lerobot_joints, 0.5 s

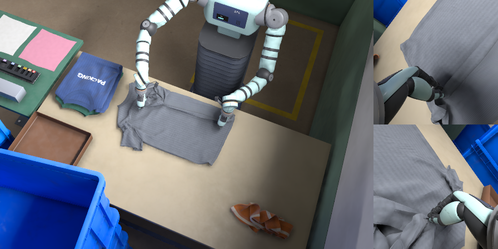R joints 59 44 -60 57 85 -63 32, 605 -288 834, -24 -4 -97, 96 17 -25, 0, tips 10 35 105, 18 38 104, 2 41 106. L joints 41 16 -20 75 59 -112 63, 526 153 831, -42 0 -91, -91 0 42, 0, tips 13 -32 106, 18 -44 106, 5 -43 103. Torso joints 294. Base. Camera 1563 266 2671, -45 -14 -88, -37 93 5
{"right_j1.pos": 59.0, "right_j2.pos": 44.3, "right_j3.pos": -60.2, "right_j4.pos": 57.2, "right_j5.pos": 84.8, "right_j6.pos": -62.6, "right_j7.pos": 31.8, "right_grip.pos": 0, "right_thumb_x.pos": 10.2, "right_thumb_y.pos": 34.8, "right_thumb_z.pos": 104.7, "right_index_x.pos": 17.6, "right_index_y.pos": 37.7, "right_index_z.pos": 104.0, "right_middle_x.pos": 2.1, "right_middle_y.pos": 41.3, "right_middle_z.pos": 105.9, "left_j1.pos": 41.3, "left_j2.pos": 15.7, "left_j3.pos": -20.1, "left_j4.pos": 74.6, "left_j5.pos": 58.7, "left_j6.pos": -111.9, "left_j7.pos": 62.7, "left_grip.pos": 0, "left_thumb_x.pos": 13.4, "left_thumb_y.pos": -32.1, "left_thumb_z.pos": 105.5, "left_index_x.pos": 18.1, "left_index_y.pos": -43.7, "left_index_z.pos": 106.0, "left_middle_x.pos": 4.6, "left_middle_y.pos": -42.6, "left_middle_z.pos": 103.2, "t1.pos": 293.9, "forward.pos": 0.0, "left.pos": 0.0, "turn_left.pos": 0.0}

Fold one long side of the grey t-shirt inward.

{"right_j1.pos": 59.0, "right_j2.pos": 44.3, "right_j3.pos": -60.2, "right_j4.pos": 57.2, "right_j5.pos": 84.8, "right_j6.pos": -62.6, "right_j7.pos": 31.9, "right_grip.pos": 35, "right_thumb_x.pos": 12.6, "right_thumb_y.pos": 15.9, "right_thumb_z.pos": 104.4, "right_index_x.pos": 17.4, "right_index_y.pos": 61.2, "right_index_z.pos": 105.7, "right_middle_x.pos": 3.7, "right_middle_y.pos": 61.3, "right_middle_z.pos": 105.3, "left_j1.pos": 41.3, "left_j2.pos": 15.7, "left_j3.pos": -20.1, "left_j4.pos": 74.6, "left_j5.pos": 58.7, "left_j6.pos": -111.9, "left_j7.pos": 62.7, "left_grip.pos": 37, "left_thumb_x.pos": 13.1, "left_thumb_y.pos": -15.0, "left_thumb_z.pos": 105.1, "left_index_x.pos": 17.5, "left_index_y.pos": -62.4, "left_index_z.pos": 105.7, "left_middle_x.pos": 3.2, "left_middle_y.pos": -60.4, "left_middle_z.pos": 105.4, "t1.pos": 293.9, "forward.pos": 0.1, "left.pos": 0.0, "turn_left.pos": 0.0}
